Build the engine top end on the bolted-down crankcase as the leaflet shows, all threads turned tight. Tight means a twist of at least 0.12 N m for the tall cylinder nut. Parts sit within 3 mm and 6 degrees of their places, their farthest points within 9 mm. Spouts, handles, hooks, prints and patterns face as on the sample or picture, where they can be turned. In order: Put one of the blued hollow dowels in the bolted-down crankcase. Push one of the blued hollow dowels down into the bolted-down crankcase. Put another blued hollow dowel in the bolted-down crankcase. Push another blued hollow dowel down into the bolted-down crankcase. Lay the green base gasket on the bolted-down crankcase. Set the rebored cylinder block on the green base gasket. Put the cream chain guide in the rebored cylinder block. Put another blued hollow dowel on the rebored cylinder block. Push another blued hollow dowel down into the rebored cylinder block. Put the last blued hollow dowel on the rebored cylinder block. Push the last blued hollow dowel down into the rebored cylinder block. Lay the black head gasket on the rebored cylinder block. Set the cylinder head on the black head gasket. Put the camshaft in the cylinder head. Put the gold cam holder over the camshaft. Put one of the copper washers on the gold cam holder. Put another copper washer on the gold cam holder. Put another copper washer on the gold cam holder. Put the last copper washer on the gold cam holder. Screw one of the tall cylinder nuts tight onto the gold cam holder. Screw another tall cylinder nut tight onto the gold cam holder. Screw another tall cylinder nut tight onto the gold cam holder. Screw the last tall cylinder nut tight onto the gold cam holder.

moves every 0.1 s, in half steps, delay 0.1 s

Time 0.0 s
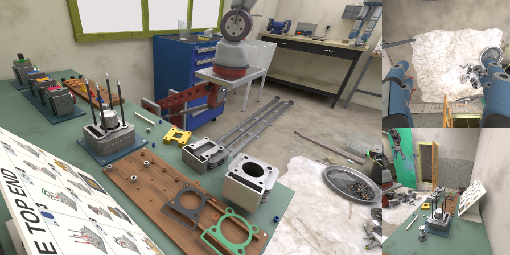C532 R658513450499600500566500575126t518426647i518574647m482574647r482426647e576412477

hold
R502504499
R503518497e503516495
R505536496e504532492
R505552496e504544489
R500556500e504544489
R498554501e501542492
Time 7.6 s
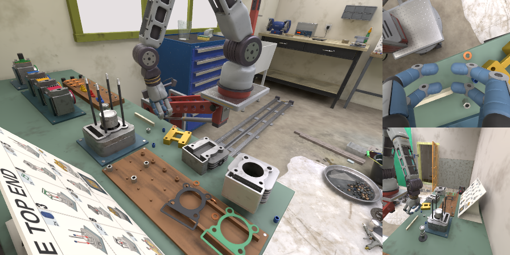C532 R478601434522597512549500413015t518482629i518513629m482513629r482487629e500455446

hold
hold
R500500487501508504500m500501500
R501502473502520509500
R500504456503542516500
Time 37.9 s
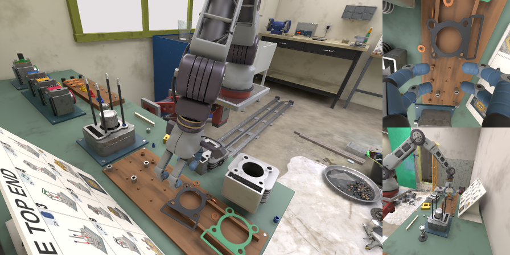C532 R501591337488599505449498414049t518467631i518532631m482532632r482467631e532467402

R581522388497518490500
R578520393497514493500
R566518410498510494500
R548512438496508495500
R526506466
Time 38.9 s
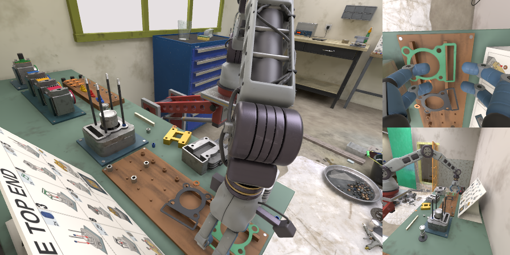C532 R524597305497600503435501424049t518467631i518532631m482533632r482467631e541488385

R500526497
R502540499503500500500
R502542499
R502538499
R499526498t500502499i500498499m500498499r500502499
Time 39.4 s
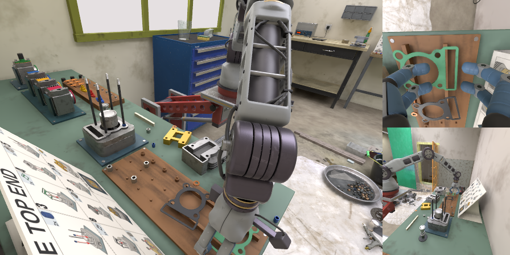C532 R525604305497600504435501424049t518467631i518532631m482533632r482467631e541493383

R500516500496500498500t500505499i500495499m500495499r500505499
R500506500493500495500
Ri500495500m500495500r500505500
Rt500504500i500495500m500495500r500505500
R500500500t500505500i500495500m500495500r500505500
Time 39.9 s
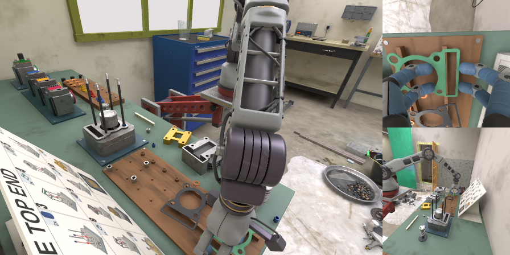C532 R525607305500600501435501424039t518472631i518527631m482528631r482472630e540494383

Rt500500499i500499500m500499500r500501500
Rt500501499i500496498m500496498r500503499
hold
hold
Rr500504498
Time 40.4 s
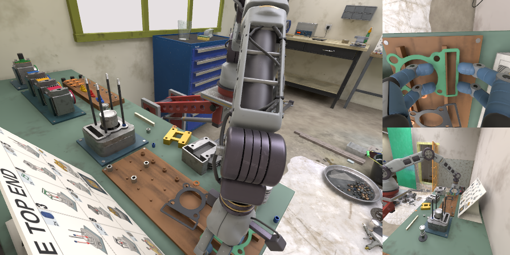C532 R525607305500600501435501424036t518473630i518526630m482526631r482474631e540494383

Ri500497499
R501502502
hold
hold
hold
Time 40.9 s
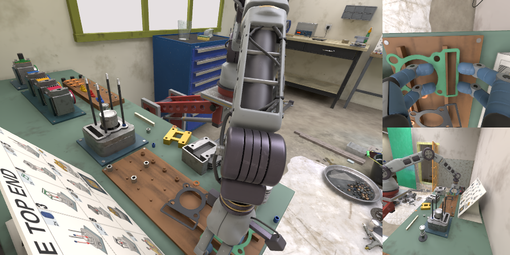C532 R525607305500600501435501424036t518474630i518526630m482526631r482474630e540494383

R500496500
R500488500
R500480500
R498476501
R489464506
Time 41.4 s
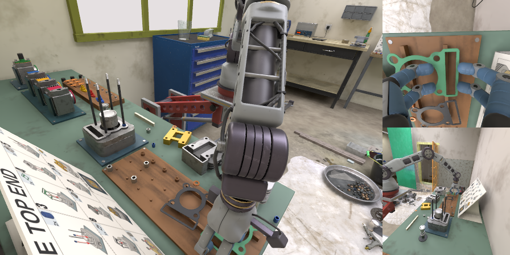C532 R525605305500600501435501424036t518473630i518526630m482526631r482474630e540492383

R474450516
R448430537
R424420556
R408414567
R405418570
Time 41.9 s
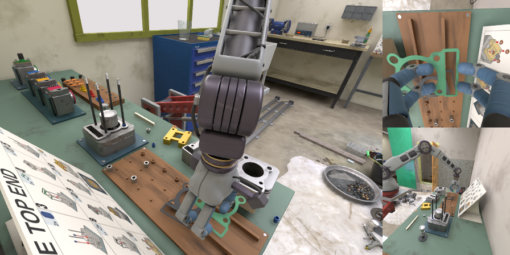C532 R516591312500600501435500424036t518473630i518526630m482526631r482474630e536481391

R401422575500502500500
R401426578
R399430579
R399432579
R397434583498500501500
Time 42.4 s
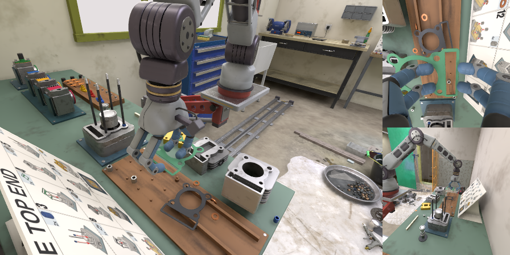C532 R489570332500600500434500425036t518473630i518526630m482526631r482474630e526465407

R399436585
R397440586
R397444586501500502500
R397448592
R398452593
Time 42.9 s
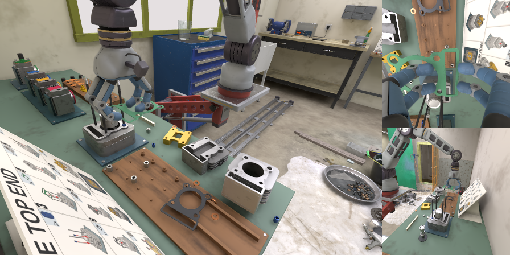C532 R466557351500600499434499425036t518473630i518526630m482526631r482474630e517456422

R397460596
R397464596
R401474593500500503500
R408484587
R430494567
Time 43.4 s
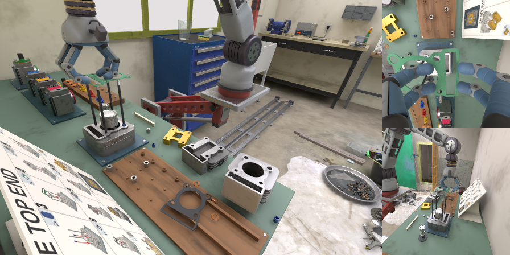C532 R438546377499600499435498424036t518473630i518526630m482526631r482474630e509454435

R453500543
R479502519
hold
hold
hold
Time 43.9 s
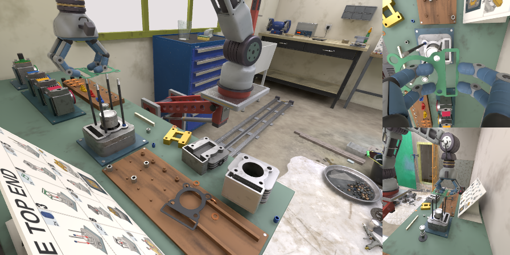C532 R430546385498600499435498424036t518473630i518526630m482526631r482474630e504455439

R500500500
hold
hold
R499498498
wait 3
R500512500500502497500
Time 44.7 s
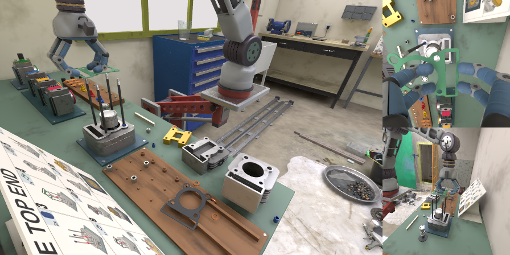C532 R429546385498600499435498424036t518473630i518526630m482526631r482474630e504455439

R498524501
R498530501
R500526500500500497500
R500522500
R500518500
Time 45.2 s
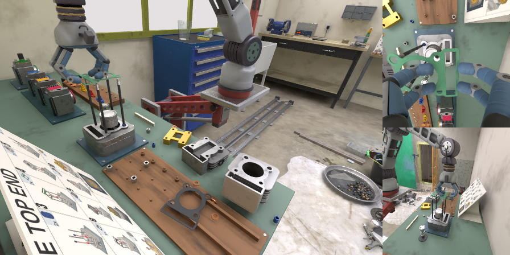C532 R429551385501600499434500425036t518473630i518526630m482526631r482474630e502456438

R501514502
R500514500
R500512500
R500510500
hold
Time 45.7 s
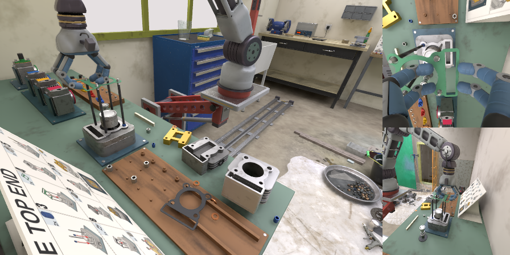C532 R429554385501600499434500425036t518473630i518526630m482526631r482474630e501458437

hold
hold
R500512500501500502500
R500528500500500503500
R500542500
R500548500
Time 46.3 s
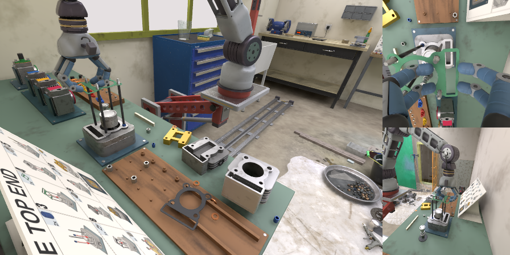C532 R429557385500600499434499425036t518473630i518526630m482526631r482474630e501458437

R500552500
R500554500
R500548500
R500538500
R500526500500500503500
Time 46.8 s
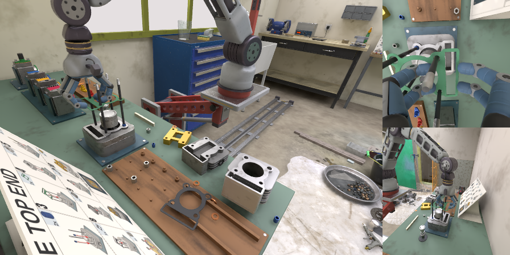C532 R429570385500600499434499425036t518473630i518526630m482526631r482474630e497462434

R500518500
R500510500
hold
hold
hold
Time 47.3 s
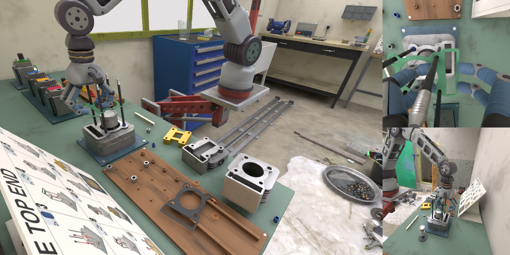C532 R429574385498600499434498425036t518473630i518526630m482526631r482474630e496463434

R500496500i500498499m500497499r500502500
R500494500t500498501i500501500m500501500r500499501
Rt500495501i500505501m500505501r500495501
Rt500494501i500507501m500507501r500493501
hold
hold
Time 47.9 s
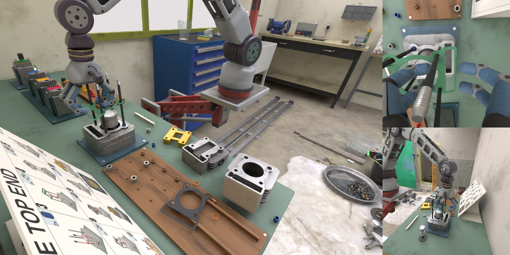C532 R429573385498600499434498425046t518469631i518530631m482530631r482469631e497463434

hold
hold
hold
hold
R500488500
R500472500
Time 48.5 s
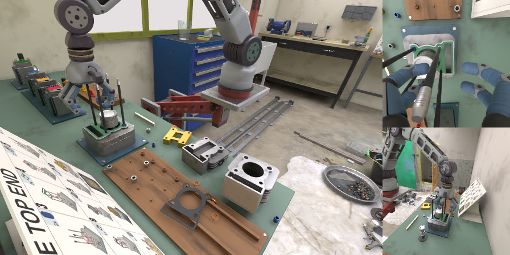C532 R429573385498600499434498425049t518467631i518532631m482532631r482467631e497463434

R500444500
R500424500
R500402500
R502396499
R516408495502496499500
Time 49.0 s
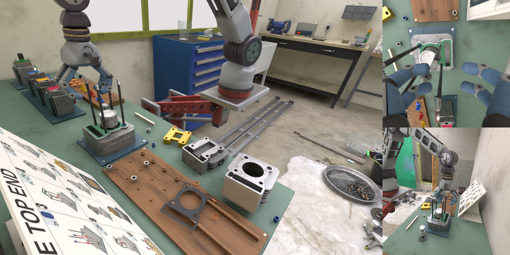C532 R429561385498600499434498425049t518467631i518532631m482532631r482467631e501458437

R534432488502490499500t500499502i500502502m500502502r500499502
R570462475500478500500t500495507i500506507m500505507r500495507
R600482465500470500500t500492511i500509511m500508511r500492511
R623500455500460500500t500490513i500510513m500510513r500490513
R627512454500454500500t500489509i500510509m500511509r500490509
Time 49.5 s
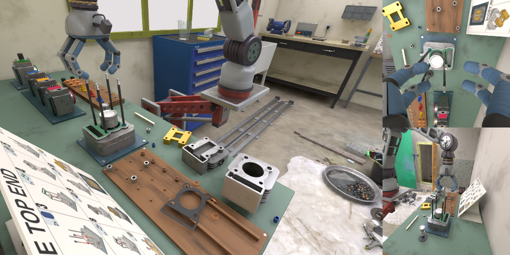C532 R442544381498600499444498417060t518463638i518538638m482538638r482462638e511450439

R630522454500448500500t500489505i500510505m500510505r500490505
R628528455500446500500t500489501i500510501m500510501r500490501
R627534456500442500500t500489499i500511500m500511500r500489500
R627536456500440500500t500489499i500511500m500512500r500488500
R627542456500438500500t500489500i500512500m500512500r500488500
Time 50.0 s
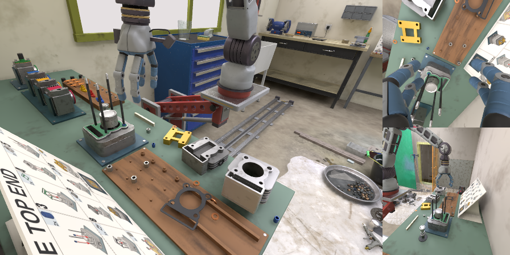C532 R474549370498600498485498401092t518445647i518554647m482554647r482446646e527444438

R625544458500438500500t500489500i500512500m500511500r500488500
R623548457501438502500t500491501i500512500m500511500r500488500
R621550459501440502500t500492500i500509500m500509500r500491500
R621554459500442500500t500494500
R622554460500444500500m500502500
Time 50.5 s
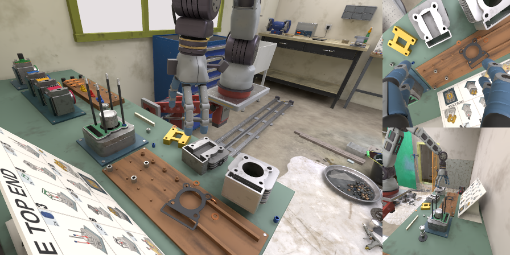C532 R505560359497600498538500408126t518429647i518573647m482572647r482427647e538444431

R621556459500448500500t500499500
R619556460500452500500
R613554462500460500500
R606548466500468500500
R579536474500478500500
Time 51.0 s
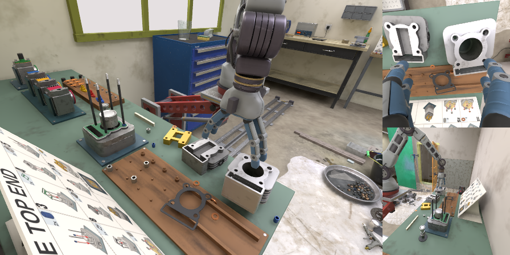C532 R532573350497600498572500430126t518426647i518574647m482574647r482426647e548448420

R550522483499488498500
R522508492499494498500
hold
R500500500
hold
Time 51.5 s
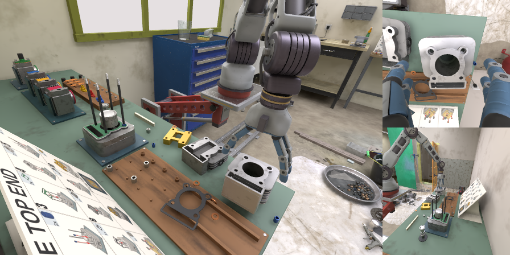C532 R547579345498600497581500441126t518426647i518574647m482574647r482426647e554451415

hold
R500516500
R502532499
R503542497
R503540500
R503538500
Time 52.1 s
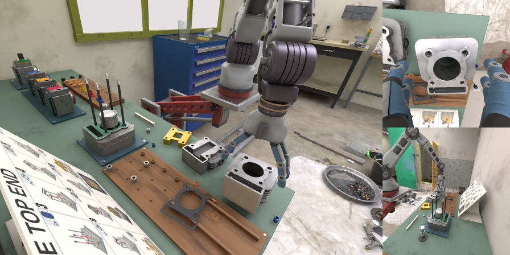C532 R547584345498600497581500441126t518426647i518574647m482574647r482426647e553454412

R500532500t500502500i500498500m500498500r500502500
R499518498503500497500t500505500i500495500m500495500r500505500
R499506498506500495500t500508500i500492500m500492500r500508500
Rt500510500i500490500m500490500r500510500
R500500500503500497500t500510500i500490500m500490500r500510500
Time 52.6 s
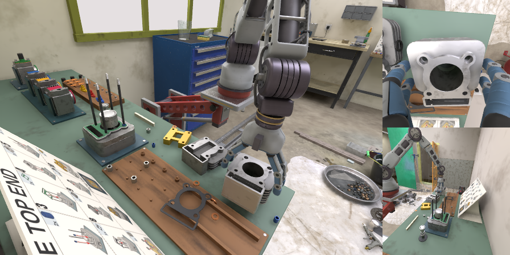C532 R547591345500600500581500441122t518431647i518569647m482569647r482431647e553457408

R500500500t500505502i500491503m500492503r500509503
Rt500517504i500469504m500469504r500531504
Rt500533504i500447500m500447500r500552500
Rt500537501i500441496m500442496r500558496
Rt500537501
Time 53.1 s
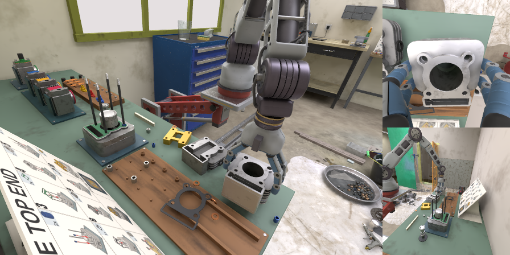C532 R547590345501600501581500441113t518435648i518564648m482564648r482436647e552458408

Ri500443496
hold
R500494500
R500480500
R494460502
R482442507
R460422517
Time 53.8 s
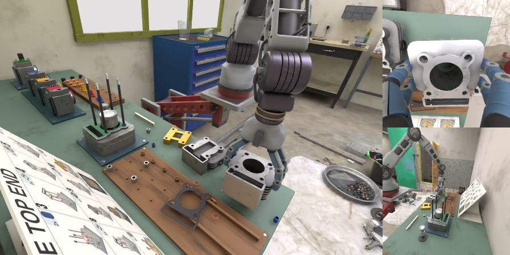C532 R547587345501600501581500441112t518436648i518564648m482564648r482436648e552456410

R433408529500502500500
R409400537
R397404542500504500500
R393408546
R391412547
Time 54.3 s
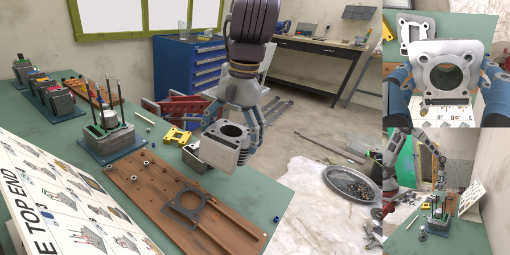C532 R527564353501600500580499440112t518436648i518564648m482564648r482436648e546446425

R390414548501502502500
R388416549501504502500
R387420551
R384424550501504502500
R382428552
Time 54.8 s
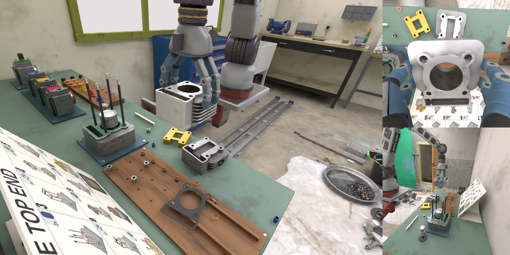C532 R499544365501600500579499438112t518436648i518564648m482564648r482436648e539440439

R382430552500504500500
R382436554
R378442555501504502500
R374452558
R370460559
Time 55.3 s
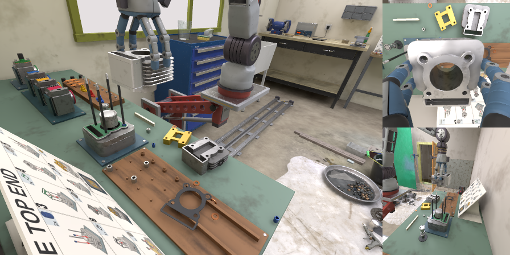C532 R469528379501600500577500436112t518436648i518564648m482564648r482436648e531439446

R373476559502502499500
R378492555
R398504546
R427508534500502503500
R460506517
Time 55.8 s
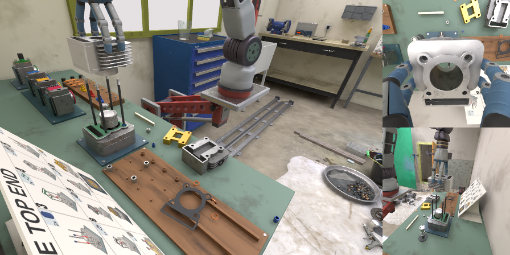C532 R442525391502600501576499435112t518436648i518564648m482564648r482436648e516445446

hold
R497498500
hold
hold
R500510500
R500522500502500499500
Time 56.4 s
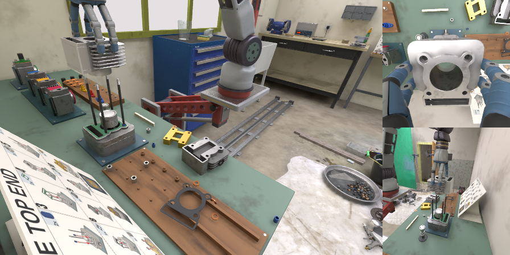C532 R437526394501600501575500434112t518436648i518564648m482564648r482436648e513446446

R501534502
R501534502
R501530502
R500520500
R500514500
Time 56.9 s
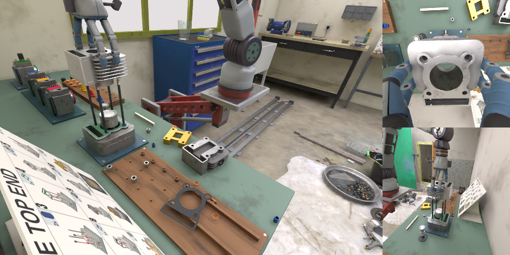C532 R437535394501600501575500434112t518436648i518564648m482564648r482436648e511447445

R500512500
R500510500
R500508500
hold
hold
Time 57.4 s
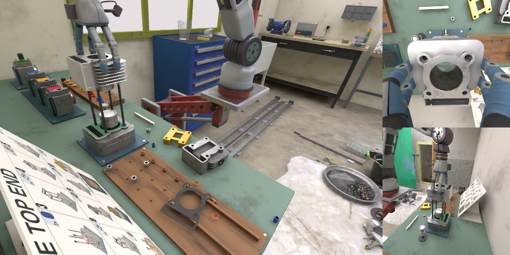C532 R437538394501600501575500434112t518436648i518564648m482564648r482436648e511448445

R500496500
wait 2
R500510500
R500526500
R500546500
R500554500
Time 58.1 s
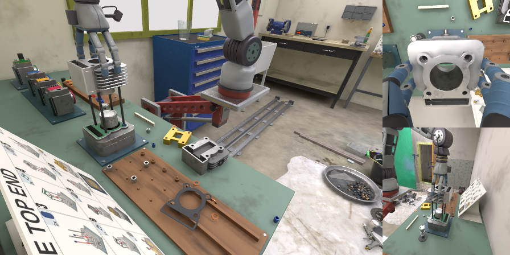C532 R437542394502600501575500434112t518436648i518564648m482564648r482436648e510449444

R500558500
R500558500
R500552500
R500542500
R500532500
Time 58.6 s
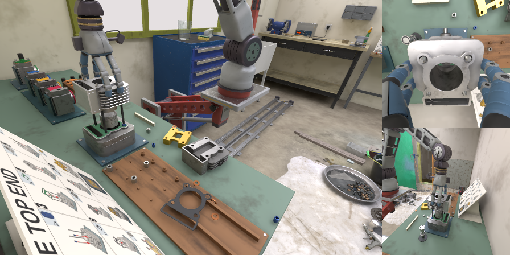C532 R437556394502600501575500434112t518436648i518564648m482564648r482436648e506452442

R500526500
R500530500
R500536500
R500540500
R501538502
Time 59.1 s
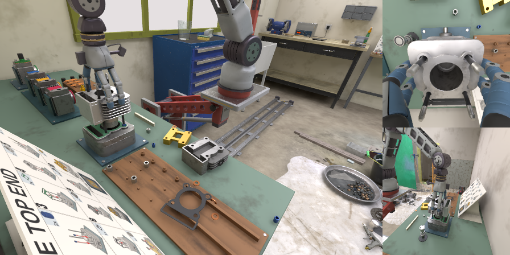C532 R437566394502600501576500434112t518436648i518564648m482564648r482436648e503454440

R500530500
R500524500
R500516500
R500514500
hold
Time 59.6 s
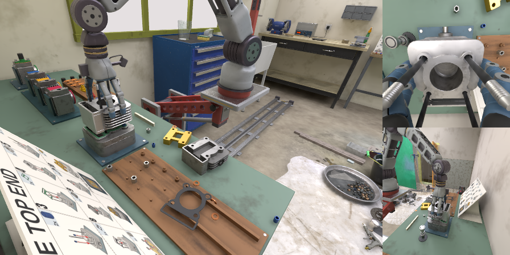C532 R437573394501600501575500434112t518436648i518564648m482564648r482436648e501457438

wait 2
R500498500
hold
Rt500518503i500470503m500470503r500530503
R500496500t501500500i500500501m500500501r500500501
R500494500t500499500i500501500m500501500r500499500
hold
Rt499500500i500499500m500499500r500499500
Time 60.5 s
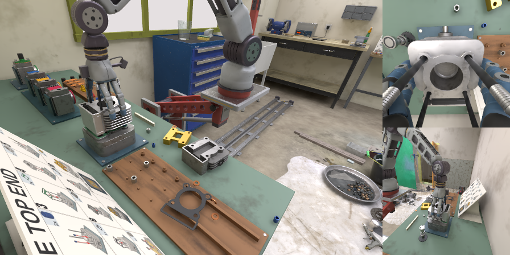C532 R437574394501600501575500434116t519434648i518566648m482566648r482435648e501457438

Rt500499500i500500501m500500501
Rt500495500i500505500m500505500r500495500
Rt500493499i500506499m500508499r500493499
Rt500494499i500505499m500508498r500492499
Ri500503499m500506498r500494498
